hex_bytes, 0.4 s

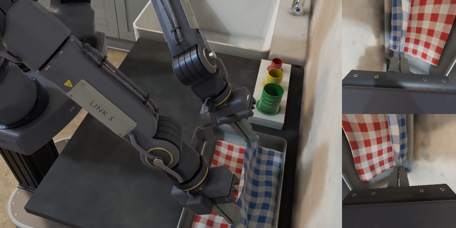R 117 604 293, 60 78 -20, 74 -63 -24, 2. L 181 604 490, 60 78 -19, -74 63 24, 2. Base. Camera 676, 0 73 68, 100 0 0

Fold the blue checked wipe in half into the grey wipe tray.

80359B7B07FA805801DEB802A5E7C1800800800E0A800800800
